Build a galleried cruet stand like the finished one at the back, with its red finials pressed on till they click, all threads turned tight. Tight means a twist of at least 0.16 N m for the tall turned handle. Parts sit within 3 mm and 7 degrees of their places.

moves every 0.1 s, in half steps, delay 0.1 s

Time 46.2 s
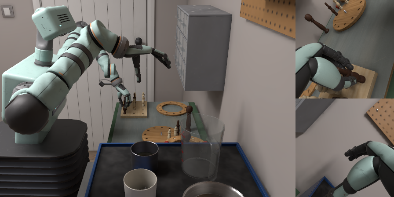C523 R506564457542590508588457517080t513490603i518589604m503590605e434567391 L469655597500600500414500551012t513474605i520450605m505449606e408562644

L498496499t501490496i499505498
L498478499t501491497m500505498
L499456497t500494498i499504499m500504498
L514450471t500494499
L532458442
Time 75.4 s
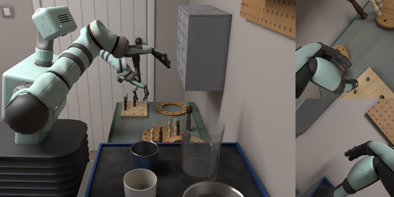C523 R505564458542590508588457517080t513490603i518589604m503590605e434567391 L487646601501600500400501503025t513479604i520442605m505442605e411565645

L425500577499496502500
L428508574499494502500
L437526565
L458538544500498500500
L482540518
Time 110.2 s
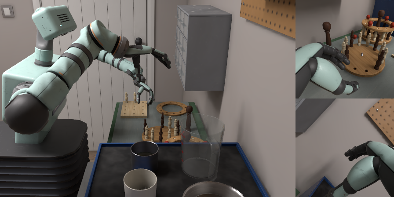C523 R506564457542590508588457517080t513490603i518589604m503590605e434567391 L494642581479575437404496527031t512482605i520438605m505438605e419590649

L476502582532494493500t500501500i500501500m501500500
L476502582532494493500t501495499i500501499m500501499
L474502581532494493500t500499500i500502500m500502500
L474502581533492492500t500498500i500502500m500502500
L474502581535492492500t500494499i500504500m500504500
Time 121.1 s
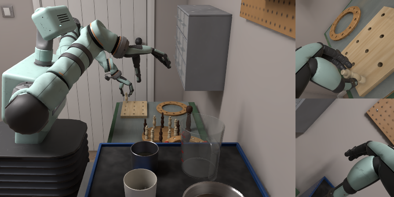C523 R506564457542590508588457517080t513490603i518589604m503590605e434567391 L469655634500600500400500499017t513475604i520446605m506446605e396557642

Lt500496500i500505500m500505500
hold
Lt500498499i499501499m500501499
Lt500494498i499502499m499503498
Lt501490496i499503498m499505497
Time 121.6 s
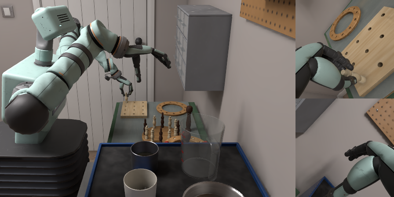C523 R506564457542590508588457517080t513490603i518589604m503590605e434567391 L469655634500600500400500499011t513474605i520451605m506449606e396557642

L498496499t500493498i499503499m499504498
L498480499
L499456497
L508450470
L522456437500504500500
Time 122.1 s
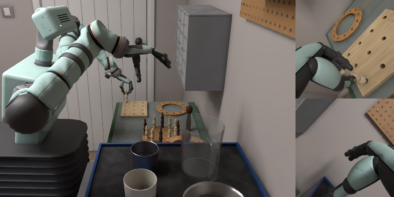C523 R506564457542590508588457517080t513490603i518589604m503590605e434567391 L469649633500600501400500499010t513472604i519451605m505449605e396550638

L532472416500506500500t500493498
L536488407500506500500t500492498i500503499m500505498
L538494403498506499500t500491497i500504499
L538496403498508499500
L538496403498508499500
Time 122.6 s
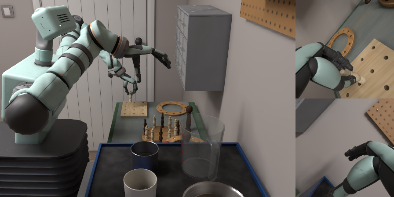C523 R506564457542590508589457517080t513490603i518589604m503590605e434567391 L478644609499600501400499504009t513472604i520451605m505449605e406560643

L538496403498506499500
L538496403500506500500m500506498
L538496403501508498500
L538496403501508498500
L539496401501508498500
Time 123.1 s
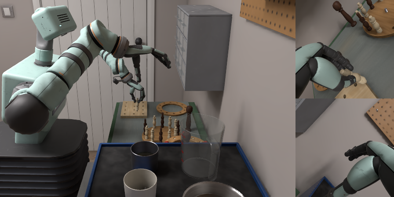C523 R506564457542590508588457517080t513490603i518589604m503590605e434567391 L489644582499600500401499511009t513472604i520452605m505449605e430591646

L537494400501506498500t499492498i499503499m500505498e610568447
L537496400500506500500t499494498i499502499m500504498
L536500407498506499500t499493498m500505498
L534506412498508499500t500492498
L521518439t500491497i500503499
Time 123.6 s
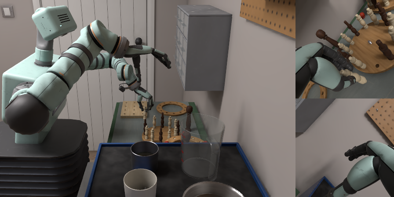C523 R506564457542590508589457517080t513490603i518589604m503590605e434567391 L500644555499600500401499517009t512472604i519452605m505449605e456605628

L508530475
L500526496t500492498
Lt500495499i500501500m500505498
hold
hold
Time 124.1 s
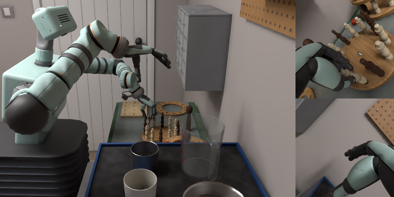C523 R505564457543590508588457517080t513490603i518589604m503590605e434567391 L502650549499600500402499519010t512472604i520452605m505449605e458610625

hold
hold
hold
L496498503
hold
hold
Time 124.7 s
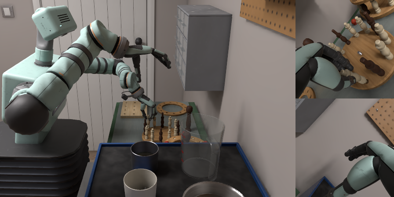C523 R506564457542590508588457517080t513490603i518589604m503590605e434567391 L502650549499600500402499519010t512473604i520452605m506449605e457610626

L499496502
L499498502
L497504501
L498508499
L498508499
L497506501
L499506502m500504498
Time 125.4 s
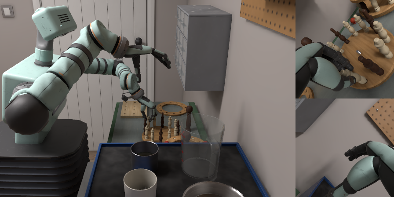C523 R506564457542590508588457517080t513490603i518589604m503590605e434567391 L502652549499600500402499519010t512473604i520452605m506449605e457611625

L499506502t500497499m500502499
L497504501t500501500i500499500m500499500
hold
Lt500502500i500498500m500498500
L500498500t500502500i500497500m500498500
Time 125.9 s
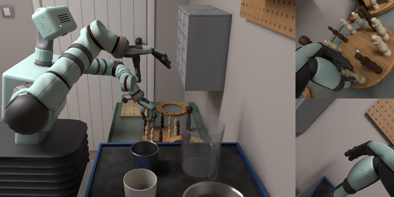C523 R506564457542590508588457517080t513490603i518589604m503590605e434567391 L502654549499600500402499519012t512474604i520451605m506448606e457612625

Lt500504500i500495500m500496500
L497498501t500505500i500493500m500495500
hold
Lt501502500i500496500
hold
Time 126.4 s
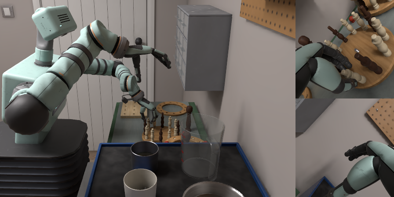C523 R506564457542590508588457517080t513490603i518589604m503590605e434567391 L502654549499600500402499519024t512479604i520444605m506443605e457612625

L497480501t501505500i500494500m500495500
L499458502t500510500i500490500m500490500
L504450524501502498500
L508456557
L513476582500504500500
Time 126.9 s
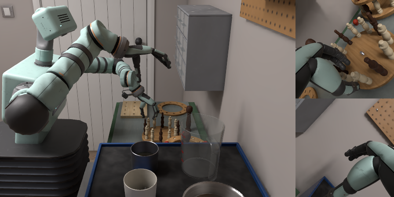C523 R506564457542590508588457517080t513490603i518589604m503590605e434567391 L503646553500600500402500519041t512487604i520434605m506433606e454605630

L516500595500504500500
L516516599500504500500
L516522599500504500500
L518524596500506500500
L518524596
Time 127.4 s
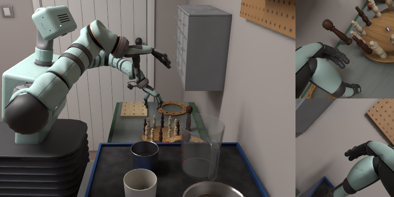C523 R506564457542590508588457517080t513490603i518589604m503590605e434567391 L508649579500600500403500524044t512489604i520433605m506432605e437599643

L517524597501504498500
L515524596501504498500
L515524596501504498500
L516524595502506501500
L517522593502506501500
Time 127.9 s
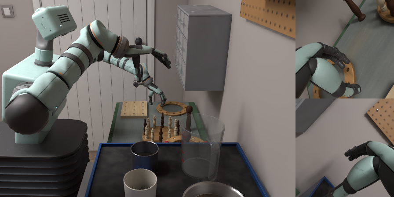C523 R506564457542590508588457517080t513490603i518589604m503590605e434567391 L514656606500600500404500528044t512489604i520433605m506432605e428595647

L514520589501504498500
L512516572
L509512551503502499500
L505504527
L500498509
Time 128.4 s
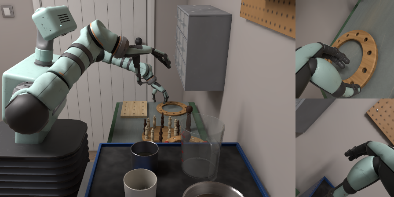C523 R506564457542590508588457517080t513490603i518589604m503590605e434567391 L518661625500600500405500531044t512489604i520433605m506432605e427597647

L497496501500500500500
hold
hold
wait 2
L499496497
L498496495
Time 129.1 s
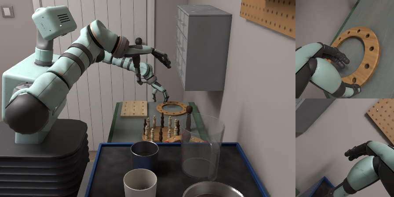C523 R506564457542590508588457517080t513490603i518589604m503590605e434567391 L518661626500600500405500531044t512489604i520433605m506432605e427597647

hold
hold
L498512499
L498528499t500496500i500503500m500503499
L497534501t500494500i500505500m500505499
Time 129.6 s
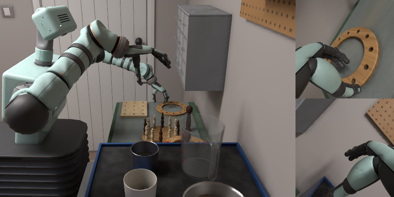C523 R506564457542590508588457517080t513490603i518589604m503590605e434567391 L518664625500600500405500531044t512489604i520433605m506432605e427599647

L498530499m500505500
L498516499t500496500i500505500m500504500
Lt500496500i500504500m500504500
Li500504500m500505500
Lt500496500i500504500
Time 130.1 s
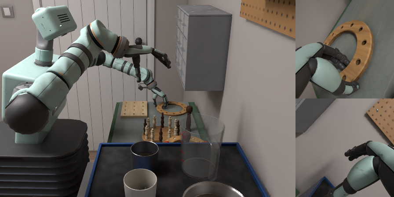C523 R505564457543590508588457517080t513490603i518589604m503590605e434567391 L518669625500600500405500531032t512483604i520440605m506439605e428602646

Lt500496500i500504500m500499500
Lt500495500i500504500
Lt501495499i499501500m499502499
Lt501486497i499505499m499507498
Lt502479494i499508498m499511497
Lt502478493i499510497m500510497
Lt502478494i499511497m500511497
hold
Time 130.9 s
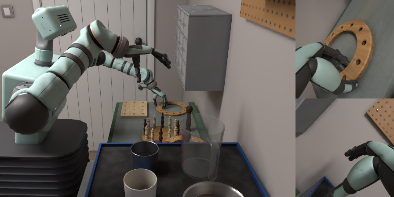C523 R506564457542590508588457517080t513490603i518589604m503590605e434567391 L518669625500600500405500531026t513480604i520443605m506441605e428602646

L498494499
L498476499
L497454496
L491436482500502500500
L483428463
L472434438499504497500
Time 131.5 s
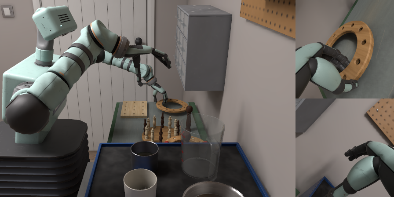C523 R506564457542590508588457517080t513490603i518589604m503590605e434567391 L517659623500600500405500532026t512480604i520443605m506441605e426594647

L464442418499506497500
L464448409
L467450408498504499500
L470452406497506496500
L471458404497506496500
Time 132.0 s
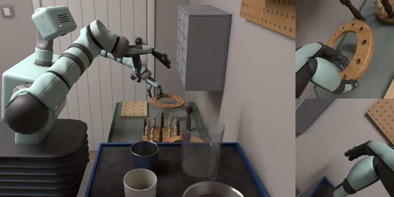C523 R506564457542590508589457517080t513490603i518589604m503590605e434567391 L508645600502600500406501535026t512480604i520443605m506441605e425587648

L473466400498506499500
L476476397498506499500
L482486396497506496500
L485492393497506496500
L489496395499506497500
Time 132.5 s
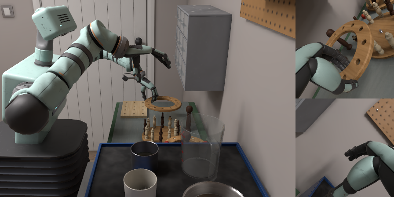C523 R506564457542590508589457517080t513490603i518589604m503590605e434567391 L502639572504600499409504540026t512480604i520443605m506441605e438595642

L491496400498506499500
L493496410496504498500
L493498428497504496500
L496508454
L498514477m499512495
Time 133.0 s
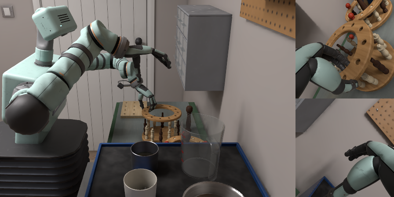C523 R506564457542590508589457517080t513490603i518589604m503590605e434567391 L500639548505600498410506544026t512480604i520443605m506441605e454604630

L496508494
hold
hold
hold
hold
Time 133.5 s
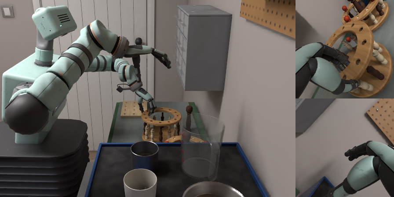C523 R506564457542590508588457517080t513490603i518589604m503590605e434567391 L500641547505600497410506544026t512480604i520443605m506441605e455606630

hold
L499498502
hold
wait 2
L500498500504500500500
L501500498507498499500
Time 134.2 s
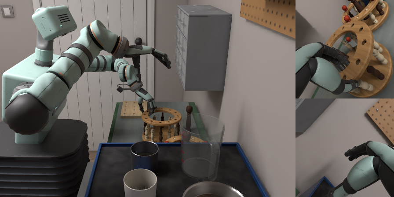C523 R506564457542590508588457517080t513490603i518589604m503590605e434567391 L500642547505600499410505544026t512480604i520443605m506441605e455606629

L499502497
L498504499
hold
hold
hold
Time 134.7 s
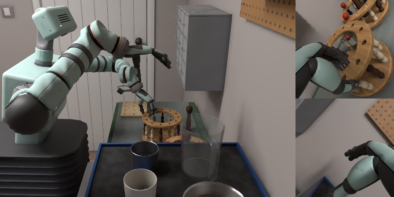C523 R506564457542590508588457517080t513490603i518589604m503590605e434567391 L500643547505600501410505543026t512480604i520443605m506441605e456606628

hold
L496498498
L496500498503500499500
L496504500
L497506501
L497508501
L497508501
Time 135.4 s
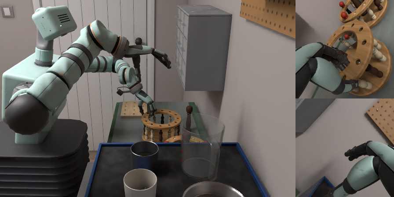C523 R506564457542590508588457517080t513490603i518589604m503590605e434567391 L500645546506600502410504544026t512480604i520443605m506441605e456608628

L497508501
L498506499498500499500
L498506499
L497508501
L497508501
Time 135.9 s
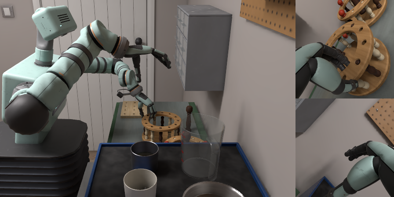C523 R506564457542590508588457517080t513490603i518589604m503590605e434567391 L500648546505600501410504543026t512480604i520443605m506441605e455610628

L497506501
L498504499
L498502499
hold
hold
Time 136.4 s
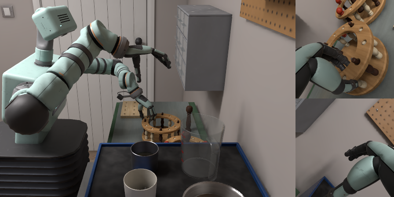C523 R506564457542590508588457517080t513490603i518589604m503590605e434567391 L500650546505600501410504543026t512480604i520443605m506441605e455611628

hold
L497496501500500500500t501490498i499505499m500506498
Lt500499500i500501500m500501500
Lt500501500i500499500m500499500
Lt500501500i500498500m500498500
Lt500502500i500498500m500498500
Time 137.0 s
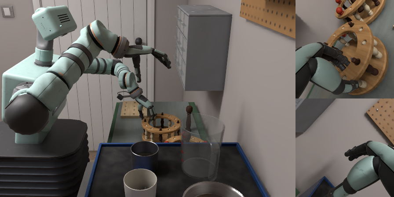C523 R506564457542590508588457517080t513490603i518589604m503590605e434567391 L500650546505600502410504543029t512482605i520441605m506440606e455611628

Lt500502500i500497500m500497500
Lt500507500i500493500m500494500
Lt500505500
Lm500497500
hold
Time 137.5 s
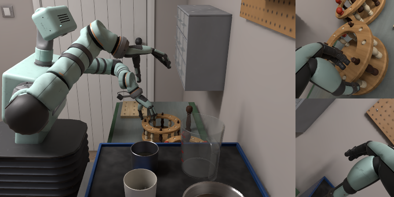C523 R506564457542590508588457517080t513490603i518589604m503590605e434567391 L500650546505600501410504543041t512487605i520434605m506434606e455611628

hold
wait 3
L502474501t501501500i500499500m500499500
L509452504500498500500
L540452513498490495500
L574462521495482487500t500501500
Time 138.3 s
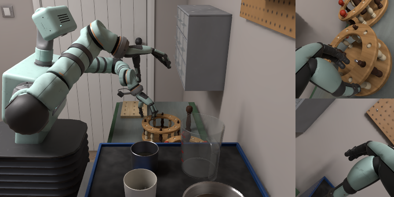C523 R506564457542590508588457517080t513490603i518589604m503590605e434567391 L502644547506600501409505542043t513488605i520433605m506433606e456606628

L592472525494480486500
L598478527494480484500
L598480527494478484500
L596480527494478484500
L594480526494480484500
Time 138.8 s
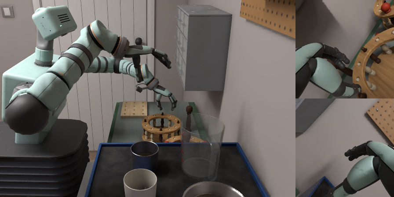C523 R506564457542590508588457517080t513490603i518589604m503590605e434567391 L529637553518598498404518523044t513489605i520433605m506433606e461608623

L589482523494482484500
L568486520495484487500
L546490516498488490500
L523492507
hold
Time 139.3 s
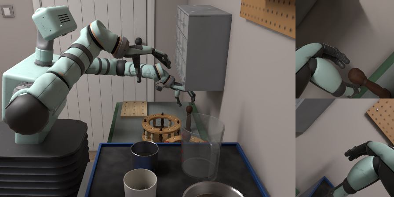C523 R506564457542590508589457517080t513490603i518589604m503590605e433567391 L548634558528596497405528509044t513489605i520433605m506433606e465609617

L497498501
Le500496500
hold
hold
L502508501
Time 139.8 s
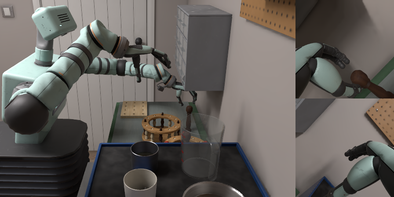C523 R506564457542590508588457517080t513490603i518589604m503590605e433567391 L549634558529596498405529509044t513489605i520433605m506433606e465608617

L508518502
L508522502
L506520501
L504518500499500497500
L503516499
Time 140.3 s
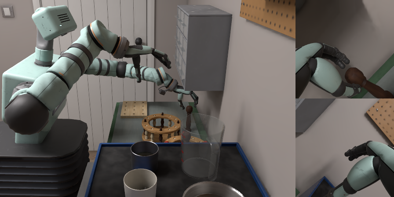C523 R506564457542590508588457517080t513490603i518589604m503590605e433567391 L551640558529596498405529509044t513489605i520433605m506433606e465611616

L500510500
hold
hold
Lt500497500i500503500m500503500
Lt500495500i500505500m500506500
Lt500495500i500505500
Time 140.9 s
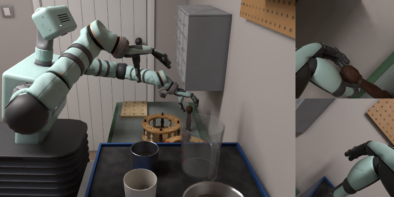C523 R506564457542590508588457517080t513490603i518589604m503590605e433567391 L551642558530595497405530509042t513488605i520434605m506434606e464612616

Lt500495500i500505500m500506500
Lt500495500i500506500m500506500
Li500506500m500506500
Lt500498500i500506500m500503500
Lt500496499i500502499m499502499
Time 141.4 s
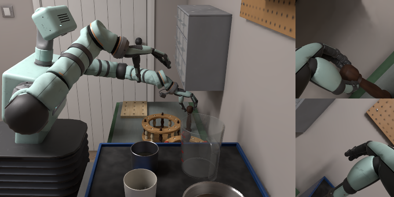C523 R506564457542590508588457517080t513490603i518589604m503590605e433567391 L551642558530595497405530509029t513483605i520441606m506442606e464612616

Lt501487497i499505498m499505497
Lt501479494i499508497m499509496
Lt502478494i498509498m500509497
Li499510498m500509497
hold
